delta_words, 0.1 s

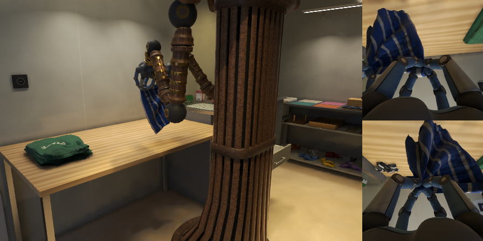R -105 153 1733, -40 83 39, -91 -39 -10, 9, tips 0 -16 174, 12 -1 172, -1 13 172, -13 -1 172. L -240 152 1593, -31 83 45, -24 39 -89, 2, tips 0 11 175, 9 1 173, 2 -10 174, -10 3 174. Base. Camera 1319, 0 22 98, 100 0 0

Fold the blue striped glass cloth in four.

R right 9 down 18 near 6 tipnear 2 tipright 1 close 9t500521486i473501480m501471479r529501479 L right 9 down 18 near 6 tipnear 2 ccw 2 tipright 1 close 2t500478484i469499474m498534472r533497472 B500500500
